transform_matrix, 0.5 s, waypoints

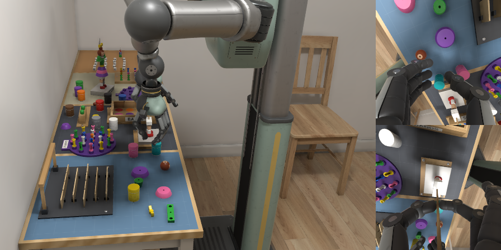R 329 -9 139, -4 0 -100, -98 -22 4, 3, tips 0 -12 129, 23 82 143, 0 8 131, -23 90 139. L 335 167 112, 0 -1 -100, 91 -41 0, 22, tips 0 20 145, 23 -18 146, 0 -19 147, -23 -19 146. Base. Camera 421 1310 723, -16 -88 -44, -99 15 5
right matrix: 0.216 -0.976 -0.039 0.329 -0.976 -0.216 -0.004 -0.009 -0.005 0.039 -0.999 0.139; gripper: 0.003; thumb: 0.000 -0.012 0.129; index: 0.023 0.082 0.143; middle: 0.000 0.008 0.131; ring: -0.023 0.090 0.139
left matrix: 0.414 0.910 -0.005 0.335 0.910 -0.414 -0.008 0.167 -0.010 -0.001 -1.000 0.112; gripper: 0.022; thumb: 0.000 0.020 0.145; index: 0.023 -0.018 0.146; middle: 0.000 -0.019 0.147; ring: -0.023 -0.019 0.146
base: 0.000 0.000 0.000

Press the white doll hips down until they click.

right matrix: 0.216 -0.976 -0.005 0.329 -0.976 -0.216 0.004 -0.008 -0.005 0.004 -1.000 0.136; gripper: 0.022; thumb: 0.000 -0.022 0.129; index: 0.023 0.100 0.132; middle: 0.000 0.019 0.131; ring: -0.023 0.101 0.130
left matrix: 0.414 0.910 -0.004 0.335 0.910 -0.414 -0.008 0.168 -0.009 -0.001 -1.000 0.112; index: 0.023 -0.019 0.146; ring: -0.023 -0.019 0.147
